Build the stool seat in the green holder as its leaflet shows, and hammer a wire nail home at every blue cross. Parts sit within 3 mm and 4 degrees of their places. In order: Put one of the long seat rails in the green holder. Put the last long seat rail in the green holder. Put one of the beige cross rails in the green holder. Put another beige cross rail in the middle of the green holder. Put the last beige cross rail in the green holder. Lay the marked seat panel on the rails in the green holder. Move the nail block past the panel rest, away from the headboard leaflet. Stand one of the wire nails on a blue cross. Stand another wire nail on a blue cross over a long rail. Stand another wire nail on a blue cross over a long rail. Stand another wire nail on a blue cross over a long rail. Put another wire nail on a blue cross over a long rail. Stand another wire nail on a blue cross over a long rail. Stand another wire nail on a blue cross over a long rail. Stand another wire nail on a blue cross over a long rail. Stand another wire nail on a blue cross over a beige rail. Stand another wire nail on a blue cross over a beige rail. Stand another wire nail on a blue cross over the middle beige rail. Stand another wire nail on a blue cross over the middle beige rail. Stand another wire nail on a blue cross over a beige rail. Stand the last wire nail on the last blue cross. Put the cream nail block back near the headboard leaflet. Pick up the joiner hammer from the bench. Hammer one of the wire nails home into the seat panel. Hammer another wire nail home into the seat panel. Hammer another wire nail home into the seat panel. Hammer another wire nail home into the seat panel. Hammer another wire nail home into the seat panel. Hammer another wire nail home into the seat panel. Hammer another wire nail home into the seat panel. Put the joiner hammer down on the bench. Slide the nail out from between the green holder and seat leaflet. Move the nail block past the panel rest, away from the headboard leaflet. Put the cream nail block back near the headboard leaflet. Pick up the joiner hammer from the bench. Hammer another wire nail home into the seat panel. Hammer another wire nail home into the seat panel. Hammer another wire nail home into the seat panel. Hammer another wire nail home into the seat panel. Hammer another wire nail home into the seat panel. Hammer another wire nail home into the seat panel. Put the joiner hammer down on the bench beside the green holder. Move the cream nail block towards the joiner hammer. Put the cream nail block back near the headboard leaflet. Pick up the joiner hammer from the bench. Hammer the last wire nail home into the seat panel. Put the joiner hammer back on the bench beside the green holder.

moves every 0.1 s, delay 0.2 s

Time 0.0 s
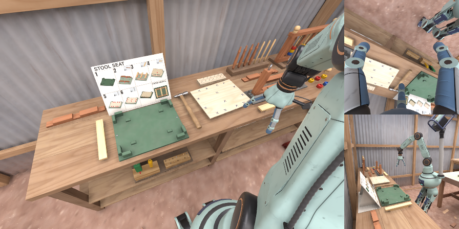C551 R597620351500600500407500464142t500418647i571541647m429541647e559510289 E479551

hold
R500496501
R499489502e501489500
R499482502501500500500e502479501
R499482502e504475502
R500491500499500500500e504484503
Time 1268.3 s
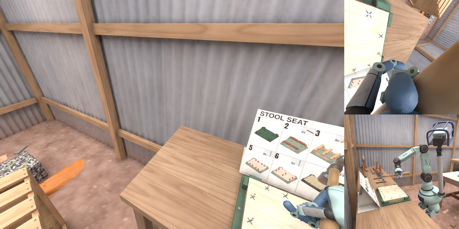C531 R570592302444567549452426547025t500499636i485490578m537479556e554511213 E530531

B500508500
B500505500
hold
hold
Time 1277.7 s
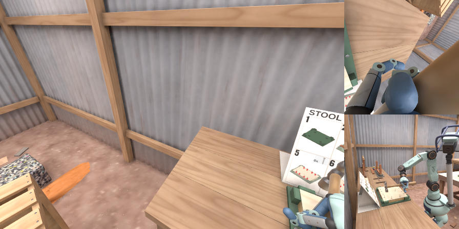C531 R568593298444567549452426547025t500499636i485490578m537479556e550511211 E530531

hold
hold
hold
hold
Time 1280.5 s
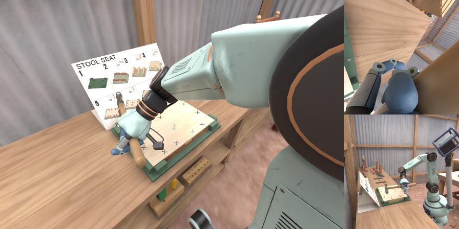C541 R457588315436567463440426470025t500499636i485490578m537479556e534507269 E459541

E620522
Rm442528462 E639526
E655529
E667530
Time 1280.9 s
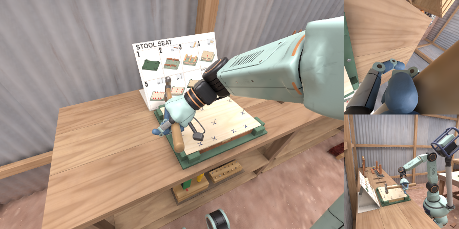C545 R491587326427567489433426494025t500499636i485490578m537479556e546505256 E480545

E674532
E676532
E675532
E668531
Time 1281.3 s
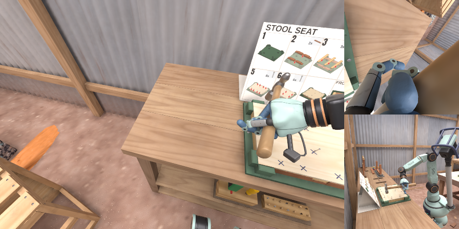C552 R555584311437567539445426539025t500499636i485490578m537479556e551503222 E521552

Ri531523444m442529462 E657529
E641526
E621522
Ri531523445 E598518
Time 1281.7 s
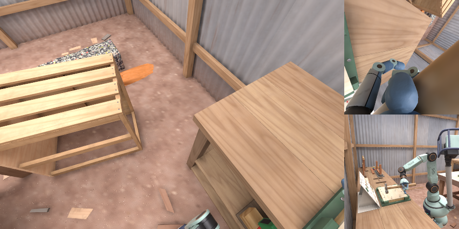C560 R593582256480567572486426566025t500499636i485490578m537479556e530501193 E563560

E572513
E545508
hold
hold
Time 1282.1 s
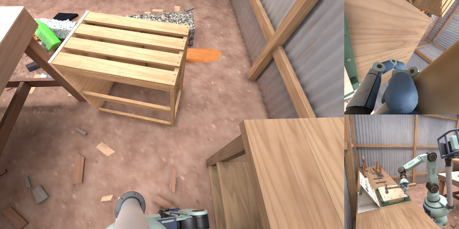C565 R592581213515567573518426565025t500499636i485490578m537479556e508500186 E591565

Rm441529461
hold
hold
hold
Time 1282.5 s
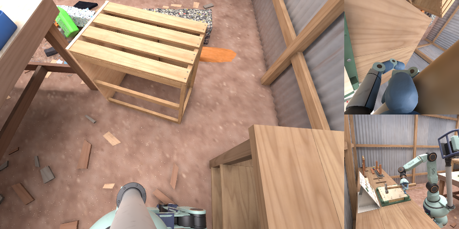C566 R590581206521567571523426563025t500499636i485490578m537479556e503499186 E595566

hold
E512490
E538468
Ri532523446 E567443
E586428
E583430
E559451
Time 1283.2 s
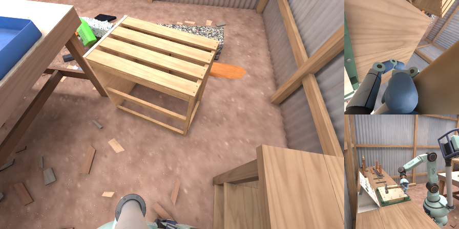C559 R585582192530567568531426560025t500499636i485490578m537479556e497501184 E603560

Rm441529460
hold
hold
hold
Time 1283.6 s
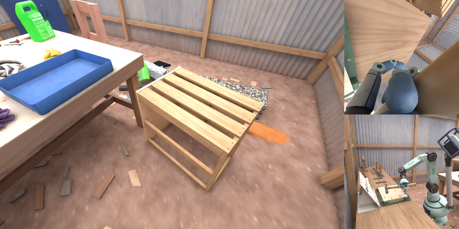C545 R569587166548567557546426548025t500499636i485490578m537479556e482505183 E619546

hold
Ri532524446
Rm441529461
Ri531524445m442529461 B493501500
Rm442529462 B478503500
Ri530524444 B463505500
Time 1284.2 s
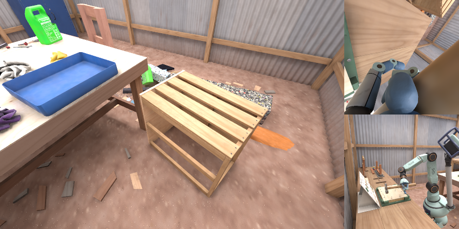C545 R568587164549567556547426548025t500499636i485490578m537479556e482505183 E620545

B457505500
Rm443529463 B461505500
B473503499
Ri530525443 B490502499
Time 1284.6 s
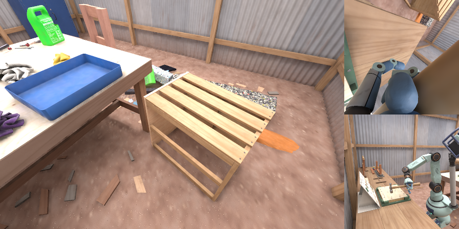C545 R569587164549567556547426548025t500499636i485490578m537479556e482505182 E620545

Ri529525443m443528464 B500502500
B502504501
B499507500
B498508500
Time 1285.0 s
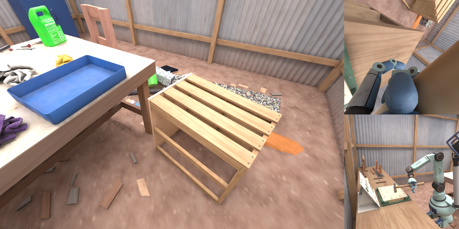C545 R568587164549567556547426548025t500499636i485490578m537479556e482505183 E620545

B498507500
B499505500
hold
hold
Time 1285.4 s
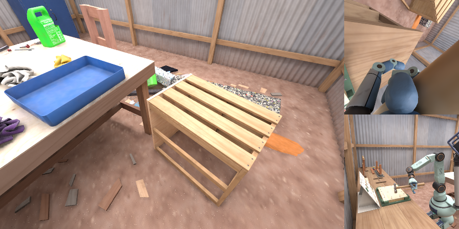C545 R568587164549567556547426548025t500499636i485490578m537479556e482505183 E620545

hold
B499501500
hold
B500502500
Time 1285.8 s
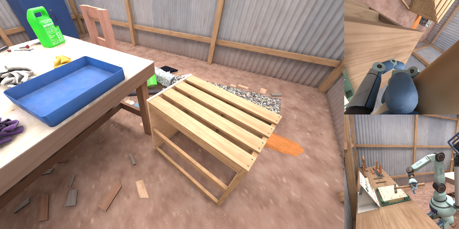C545 R568587164549567556547426548025t500499636i485490578m537479556e482505183 E620545

B500502500
B499503501
B499503501
Ri529524443 B500503500
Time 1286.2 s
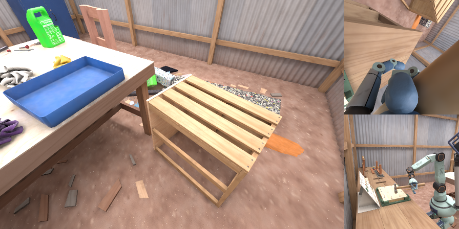C545 R568587164549567556547426548025t500499636i485490578m537479556e482505183 E620545

B500503500
B499503500
B499504500
B499504500
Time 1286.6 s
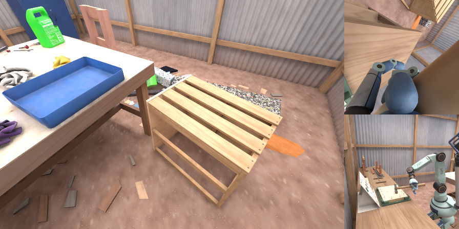C545 R568587165549567556547426548025t500499636i485490578m537479556e482505183 E620545

B499504500
B499504500
B499505500
B499505500
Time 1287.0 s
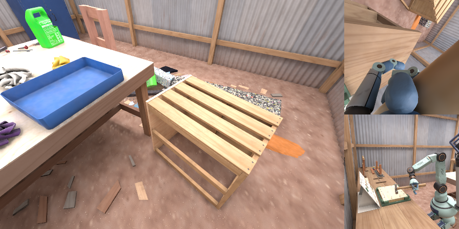C545 R568587164549567556547426548025t500499636i485490578m537479556e482505183 E620545

B499505500
B499505500
B499505500
B499505500
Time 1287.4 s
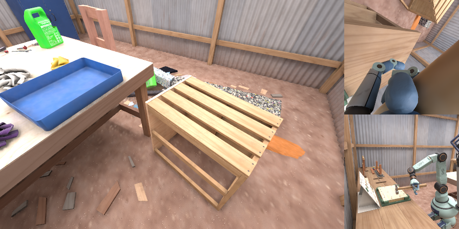C545 R568587164549567556547426548025t500499636i485490578m537479556e482505183 E620545

B499505500
B499506500
B499506500
B499505501
